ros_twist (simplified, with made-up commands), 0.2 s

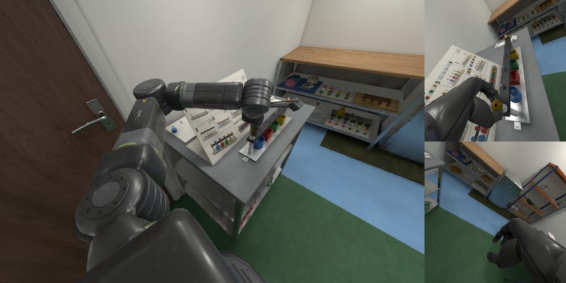R 474 -370 323, 0 0 -100, 100 0 0, 12, tips 14 28 125, 15 66 126, 6 43 74, -10 41 66, -22 39 60. L 477 304 149, 1 0 -100, -81 -59 -1, 20, tips 15 -29 124, 23 -63 124, 6 -65 125, -10 -43 56, -22 -42 51. Base. Head 50 41. Camera 96 64 520, 42 58 -70, 76 -64 -8

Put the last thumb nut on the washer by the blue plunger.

right_twist: {linear: {x: 0.000, y: 0.000, z: 0.000}, angular: {x: 0.00, y: 0.00, z: 0.00}}
right_gripper: {position: 0.012}
right_thumb: {thumb_x: 0.000, thumb_y: 0.000, thumb_z: 0.000}
right_index: {index_x: 0.000, index_y: 0.000, index_z: 0.000}
right_middle: {middle_x: 0.000, middle_y: 0.000, middle_z: 0.000}
right_ring: {ring_x: 0.000, ring_y: 0.000, ring_z: 0.000}
right_little: {little_x: 0.000, little_y: 0.000, little_z: 0.000}
left_twist: {linear: {x: 0.000, y: 0.001, z: -0.032}, angular: {x: 0.00, y: 0.00, z: 0.00}}
left_gripper: {position: 0.005}
left_thumb: {thumb_x: 0.000, thumb_y: 0.000, thumb_z: 0.000}
left_index: {index_x: 0.000, index_y: 0.000, index_z: 0.000}
left_middle: {middle_x: 0.000, middle_y: 0.000, middle_z: 0.000}
left_ring: {ring_x: 0.000, ring_y: 0.000, ring_z: 0.000}
left_little: {little_x: 0.000, little_y: 0.000, little_z: 0.000}
cmd_vel: {linear: {x: 0.000, y: 0.000}, angular: {z: 0.00}}
head: {pan: 0.00, tilt: 0.00}
